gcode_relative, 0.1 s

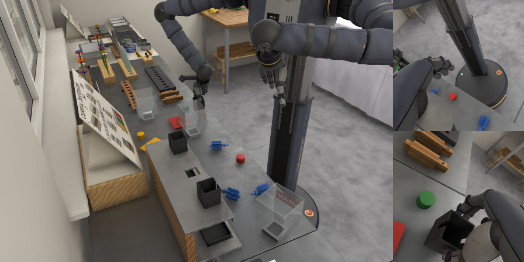R 87 -414 79, 0 0 -100, -66 -76 0, 51, tips 15 14 124, 23 79 125, 6 79 125, -10 40 66, -22 39 60. L 397 153 405, -2 25 -97, 89 45 10, 96, tips 15 24 117, 21 -117 117, 4 -118 119, -12 -118 115, -28 -115 94. Base. Camera 1151 461 819, -63 -54 -56, -62 78 -5

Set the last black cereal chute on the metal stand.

T1 G91 G1 X0.0 Y0.0 Z0.0 A0.0 B0.0 C0.0 S34.7
T1 M100 (thumb) 0.0 1.9 -0.4
